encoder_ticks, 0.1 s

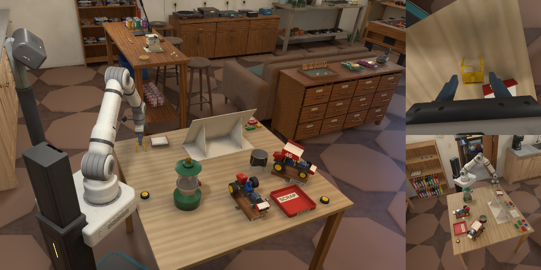R joints -24 42 102 0 36 -104, 557 222 76, 0 0 -100, 78 62 0, 62. Torso joints 533. Base. Camera -616 -899 1148, 73 43 -54, 53 -85 5
1775,2526,3207,2050,2457,860,62,533,0,0,2048

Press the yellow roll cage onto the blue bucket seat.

1775,2559,3208,2050,2422,859,62,533,0,0,2048
